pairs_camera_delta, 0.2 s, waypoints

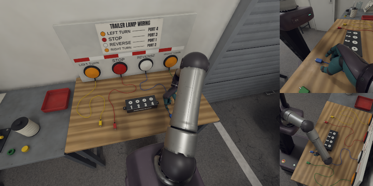R 213 98 817, 21 95 22, -95 25 -19, 25, tips 15 19 125, 15 74 126, 6 44 74, -10 41 66, -21 39 59. Base. Camera 759, 0 -62 -79

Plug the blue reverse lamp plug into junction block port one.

position x=+0 y=+11 z=-4 rotation rx=+0.0 ry=-0.4 rz=+0.0 grip=+1 thumb thumb_x=+0 thumb_y=+0 thumb_z=+0 index index_x=+0 index_y=+0 index_z=+0 middle middle_x=+0 middle_y=+0 middle_z=+0 ring ring_x=+0 ring_y=+0 ring_z=+0 little little_x=+0 little_y=+0 little_z=+0 | base forward=+0 left=+0 turn_left=+0.0
